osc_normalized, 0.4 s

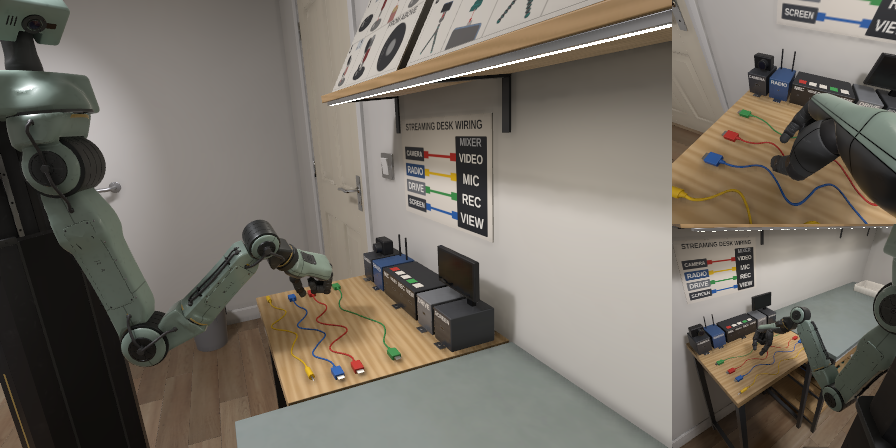R 392 368 76, -32 34 -88, 73 69 0, 14, tips 20 33 149, 21 80 150, 8 52 90, -13 48 80. Base. Camera 939 -498 504, -45 86 -24, 89 44 -10

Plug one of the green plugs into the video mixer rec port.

[0.009, 0.235, -0.017, -0.008, 0.006, -0.007, 0.75, 0.000, 0.000, 0.000, 0.000, 0.000, 0.000, 0.000, 0.000, 0.000, 0.000, 0.000, 0.000, 0.000, 0.000, 0.000]
